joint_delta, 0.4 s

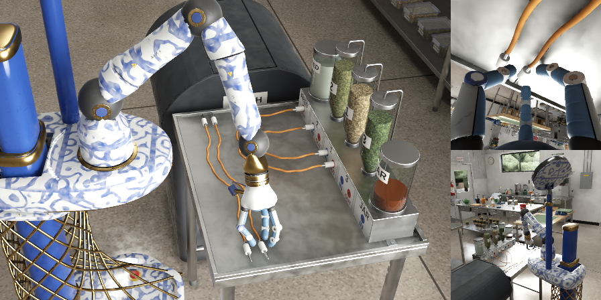R joints -9 44 -33 118 1 11 -28, 462 -229 26, 10 -41 -91, 97 24 0, 35, tips 0 -25 147, 23 13 147, -22 13 147. Torso joints 536. Base. Camera 310 -1308 1205, 4 77 -63, 100 -4 2

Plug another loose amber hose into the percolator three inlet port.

R509518511497503485501483t500510500i494497500m508495500 B500500500
